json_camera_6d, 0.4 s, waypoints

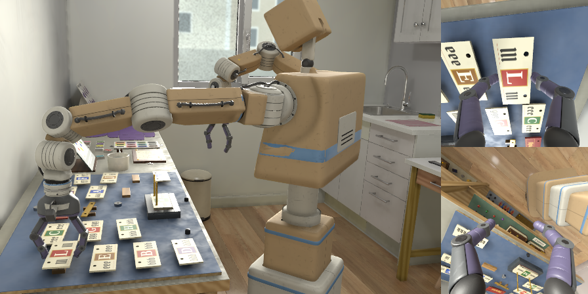R -11 0 1638, -4 97 22, 75 18 -64, 68, tips 0 -42 146, 0 42 146. L -375 248 989, -4 97 23, -98 0 -19, 54, tips 0 36 146, 0 -34 146. Base. Camera 518, 3 -97 -22
{"right": {"position": [-0.011, 0.000, 1.638], "rotation": [0.659, -0.145, 0.738, 0.751, 0.175, -0.637], "gripper": 0.068, "thumb": [0.000, -0.042, 0.146], "index": [0.000, 0.042, 0.146]}, "left": {"position": [-0.375, 0.248, 0.989], "rotation": [0.181, 0.230, -0.956, -0.983, 0.005, -0.185], "gripper": 0.054, "thumb": [0.000, 0.036, 0.146], "index": [0.000, -0.034, 0.146]}, "base": [0.000, 0.000, 0.000]}

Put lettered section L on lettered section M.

{"right": {"position": [-0.010, 0.000, 1.638], "rotation": [0.659, -0.144, 0.738, 0.751, 0.176, -0.637], "gripper": 0.068, "thumb": [0.000, -0.042, 0.146], "index": [0.000, 0.043, 0.147]}, "left": {"position": [-0.303, 0.173, 1.104], "rotation": [0.189, 0.230, -0.954, -0.981, 0.004, -0.194], "gripper": 0.039, "thumb": [0.000, 0.030, 0.145], "index": [0.000, -0.023, 0.144]}, "base": [0.000, 0.000, 0.000]}
